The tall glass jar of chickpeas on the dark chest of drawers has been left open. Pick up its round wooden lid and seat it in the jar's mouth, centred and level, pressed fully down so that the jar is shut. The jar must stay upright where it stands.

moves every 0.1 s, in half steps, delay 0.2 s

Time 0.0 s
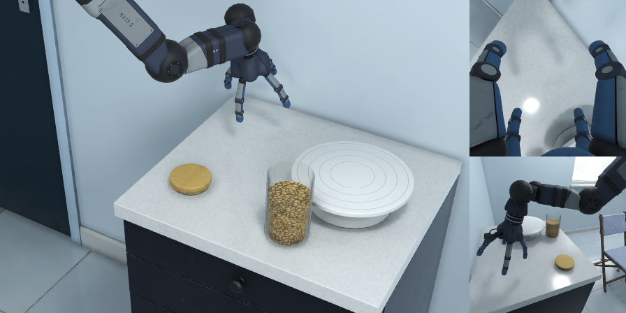C535 R514754678519594527585498447150t500414647i586500647m500586647r414500647e463700619

hold
B497496500
B488487500
B478475500
B471467499
B469465499
B473470500
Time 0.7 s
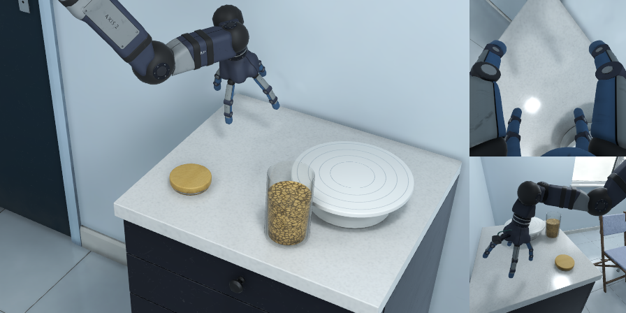C535 R505754674519594527585498447150t500414647i586500647m500586647r414500647e456699616

B482480500
hold
hold
R501500498501500498500 B500500500
R492506480503502490500t500504500i496500500m500496500r504500500
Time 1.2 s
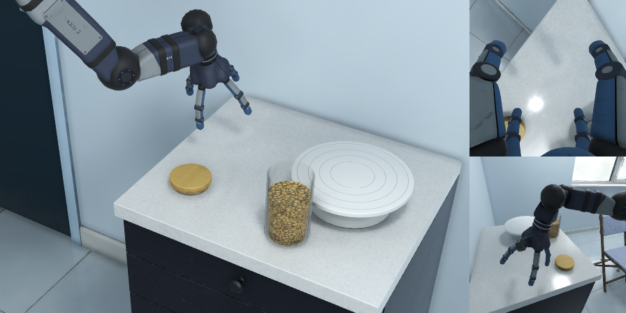C535 R490754669519594527585498447150t500414647i586500647m500586647r414500647e439700610

R484508457506502482500t500507500i493500500m500493500r507500500
R479510440504502481500t500510500i491500500m500491500r509500500
R479510430499502484500t500510500i490500500m500490500r510500500
R474512420494502488500t500505501i497500501m500497501r503500501e404532448
R476512414493504490500t500511502i480500502m500480502r520500502e404524453
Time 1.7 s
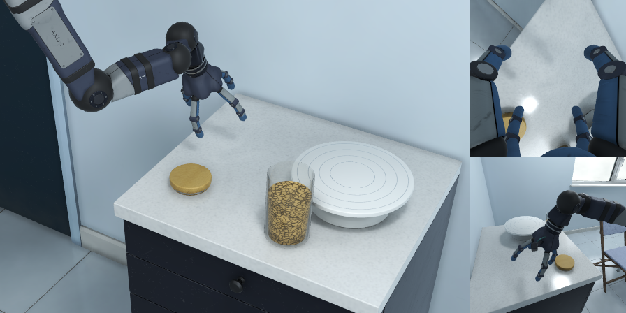C535 R487756660530591529583490445137t500424647i577500647m500577647r423500647e425708602

R470518409491502496500t500496499i499500499m500499499r501500499e420516457
R476516406488502499500t500497498i500500498m500500498r500500498e441508465
R482520413484502508500t500499498i506500498m500506498r494500498e468504482
R482522423482502519500t500514501i481500500m500481500r519500500
R490518436481500523500t500502500i501500500m500501500r499500500
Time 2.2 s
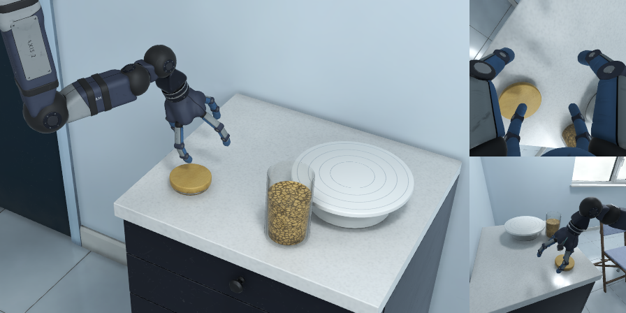C535 R480761637534592520582482445127t500426647i569500647m500569647r431500647e403714590

R493518448484500525500
R496514465488502521500
R495512476491502516500
R498506486494500508500
hold
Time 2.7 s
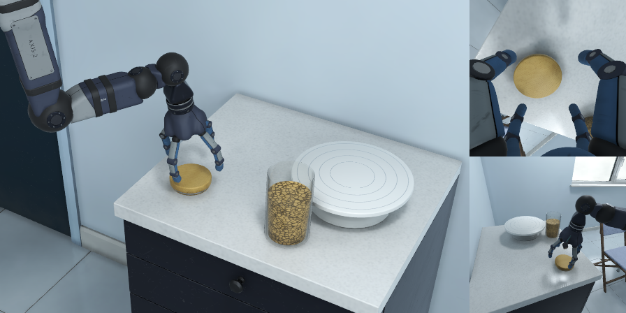C535 R476766623515599507584491446124t500430646i570500647m500570647r430500647e406714591

R500500500
hold
R500502500t500502500i499500500m500499500r501500500
R498516499497500508500t500505500i496500500m500496500r504500500
R497532498495500514500t500505500
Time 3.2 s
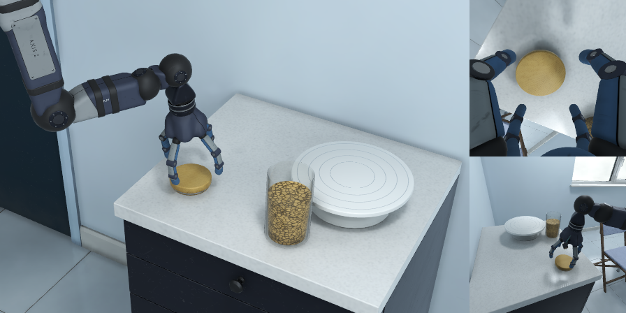C535 R476767621513599506584492447125t500429646i570500647m500570647r430500647e407713591

R498538499494500515500i496500500m500496500r504500500
R498540499492500514500t500502500i495500500m500496500r504500500
R500532500496500509500t500502500m500495500r505500500
R500522500499500504500t500502500i495500500m500495500r505500500
R500512500499500502500t500503500i495500500m500495500r505500500
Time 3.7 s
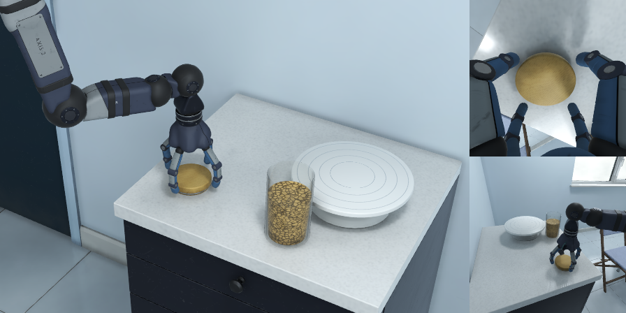C535 R475776621501600500585499447114t500435646i564500647m500565647r435500647e413713594

Rt500503500i495500500m500495500r505500500
R500500500t500503500i495500500m500495500r505500500
Rt500503500i495500500m500495500r505500500
Rt500504500i495500500m500495500r505500500
Rt500504500i495500500m500495500r501500500
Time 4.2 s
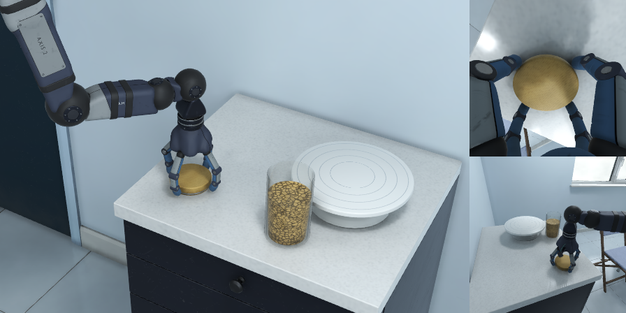C535 R475778621500600500585500447102t500439646i557500647m500557647r442500647e414712594

Rt500499500i501500500m500495500
Rt500501500i499500500m500499500
Rt500514500i481500498m500482498r520500498
Rt500530496i460500490m500463490r540500491
Rt500541489i446500479m500448478r554499479
hold
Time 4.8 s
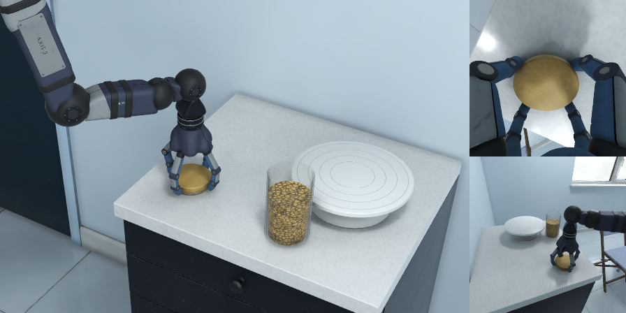C535 R475778621500600500585500447094t500442647i555500647m500552647r445501647e414712594

Rr553498480
Rt500538490i448499480m500449479r552497480
R500498500
R500486500
R501470498
R506452495502500494500
R510438490505500486500
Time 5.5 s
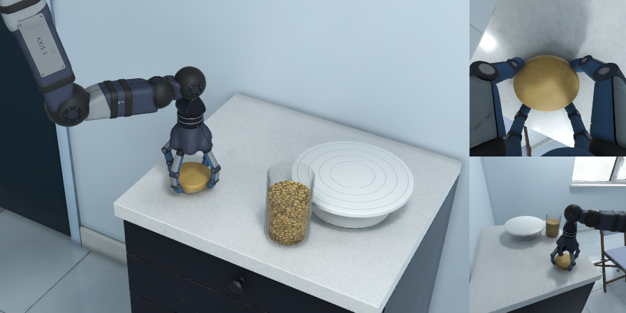C535 R475776621500600500585500447092t500443646i554501646m500551646r446502646e414712594

R514430483508500479500
R522426479510500473500
R532428473509500470500r552496480
R539430466508500469500
R548430461502502477500
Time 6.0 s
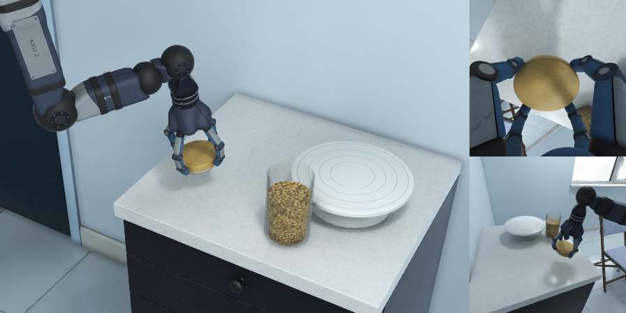C535 R480757617519598507584488447092t500443646i554501646m500551646r446502646e408713591

R554434455498502486500
R565438451493500493500
R566446446492502497500
R571452445493502500500m501449479r552495480
R571460443493502503500
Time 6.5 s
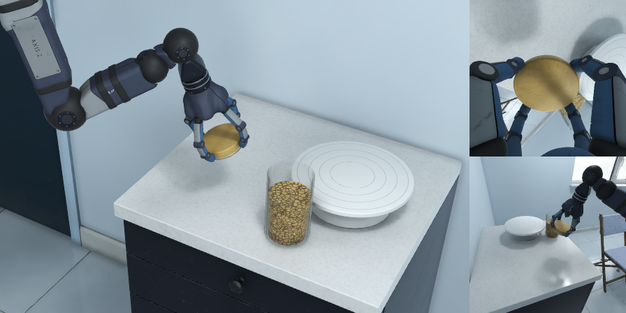C535 R495739605534594506580474446092t500443646i553501646m500551646r446502646e414712590

R575466441493502510500
R578476440493500520500
R579486441494500525500
R571496445496500529500
R558506453499500529500
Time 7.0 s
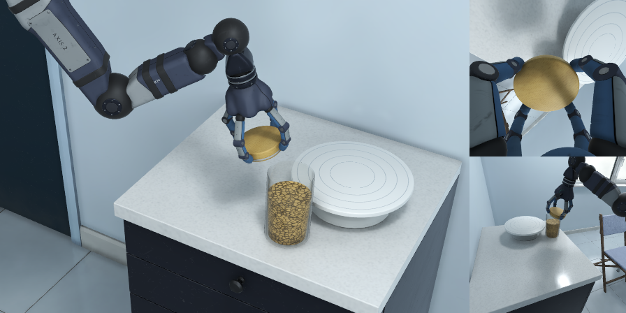C535 R516730588524597501583480447092t500443646i554501646m500551646r446501646e439703588

R550512462500502524500
R535514471500502517500
R525512479500500510500r552494480
R513510489
hold
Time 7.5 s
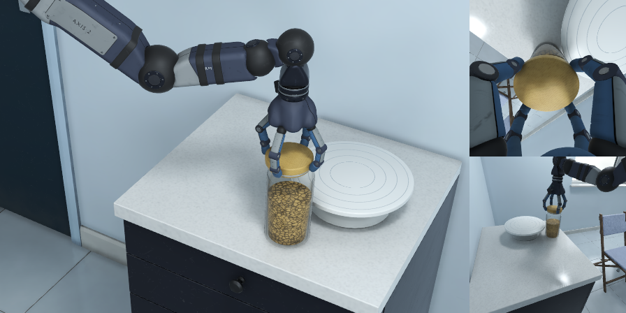C535 R529733577501600500585499447092t500443646i554501646m500551646r446501646e462685583

R499502502500500500500
R500500500
hold
R500500500
R500508500
R500516500
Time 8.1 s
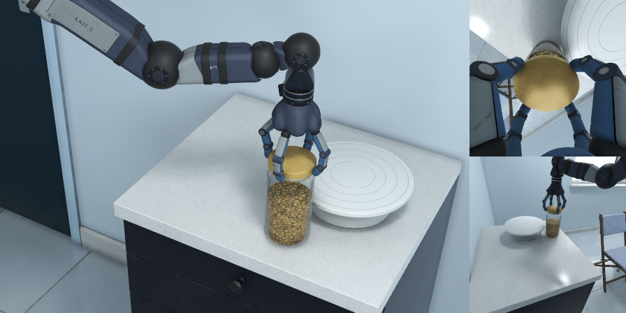C535 R530733576500600500585500447092t500443646i554501646m500551646r446501646e464682582

R500516500
R500514500
R500514500
R500516500
R500516500i448498480m501450480r552493480
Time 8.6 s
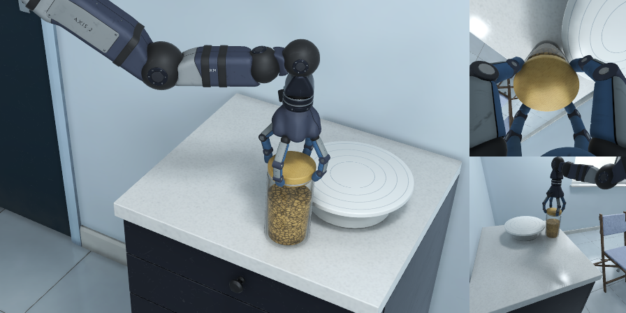C535 R530737576500600500585500447092t500443646i554501646m500551646r446501646e464682582

R500514500
R497516500
R497520500
R497520500
R494520501i448501480m501451480r552501480
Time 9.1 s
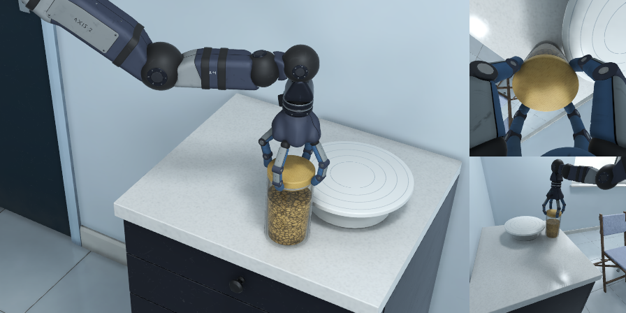C535 R530740576500600500585500447092t500442646i553499646m499550646r446500646e464682582

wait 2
R497514500t500533494i457501487m500459486r544500487
R497508500t500513499i482500498m500483497r518500498
R497506500t500499500i500500501m500500501r500500501
R497504500
Ri500500499m500499500r500499500
R497502500t500499500i500500499m500500499r500499500
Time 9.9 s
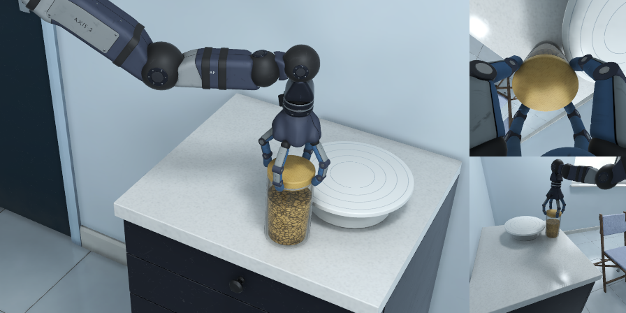C535 R531740576500600500585500447096t500440646i555499647m499551646r444500647e464682582

Rt500498500i501500499m500501499r499499499
R500496500t500494500i507500500m500507500r494500500
R500482500500500497500t500492500i512500500m500515500r490500499
R497466500499500494500t500491500i513500500m501517500r489500500
R493460500498500486500t500491500i511500500m501514500r489500500
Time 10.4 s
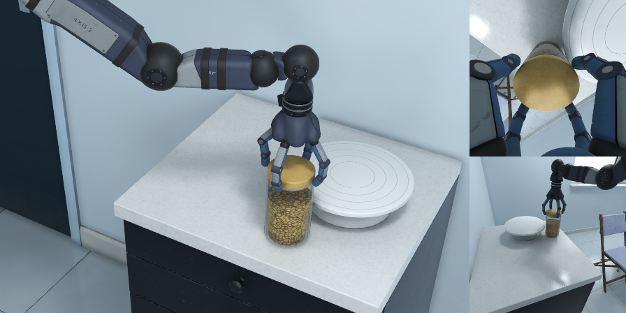C535 R530739576500600500585500447105t500435646i560500646m499556646r440500647e464683582

R492456501498500476500t500489500i510500500m500511500r489500500
R484460501498500472500t500488500i510500500m500510500r489500500
R483460503498500469500t500493500
R479464502498500469500t500500501
R474464501498500472500t500503500
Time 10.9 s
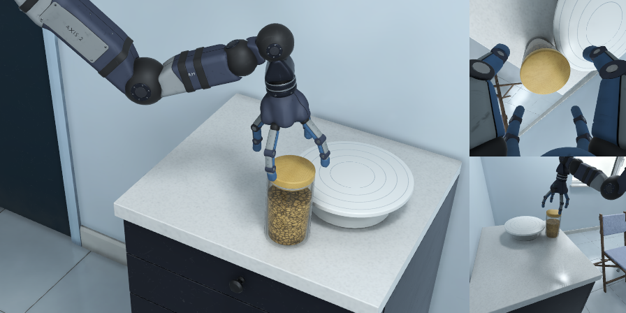C535 R528728576520598498583482447144t500418646i578500646m500578647r422500647e456691582

R467464501499500477500t500503500
R463466503499500484500
R468474504
R476482502
R487490501500500500500
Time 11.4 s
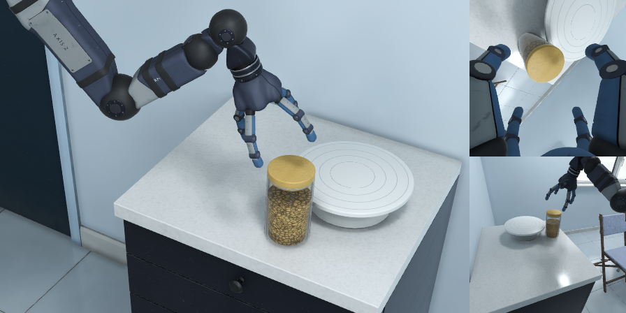C535 R520718577541591497577464447143t500421646i580500646m500580646r420500646e443701583

hold
hold
hold
hold
hold
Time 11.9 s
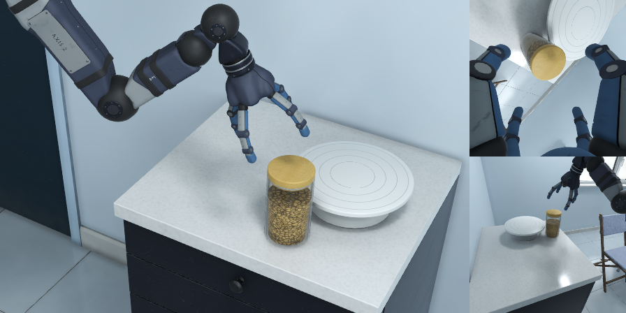C535 R518716577541591497577464447143t500421646i580500646m500580646r420500646e441702584

hold
hold
hold
hold
hold
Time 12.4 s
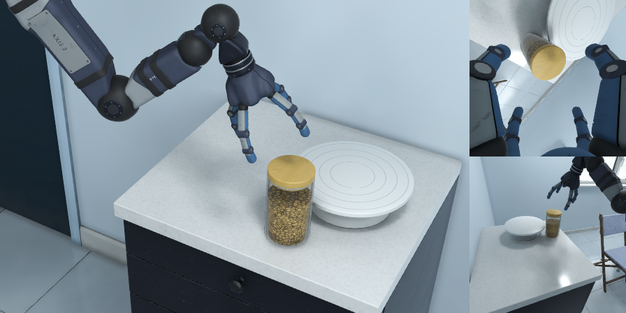C535 R518716577541591497577464447143t500421646i580500646m500580646r420500646e442702584

done
